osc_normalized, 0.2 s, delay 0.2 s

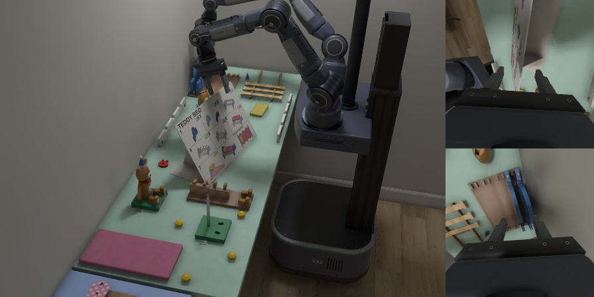R 643 -208 209, 15 -3 -99, 97 -19 15, 56. L 465 211 223, -35 10 -93, 90 -23 -36, 67. Base. Camera 0 1951 1191, 21 -80 -57, -97 -25 0

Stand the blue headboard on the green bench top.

[0.016, -0.012, -0.037, 0.004, -0.002, 0.027, -0.01, -0.130, -0.298, -0.119, -0.031, -0.110, 0.024, -0.58, 0.000, 0.000, 0.000]
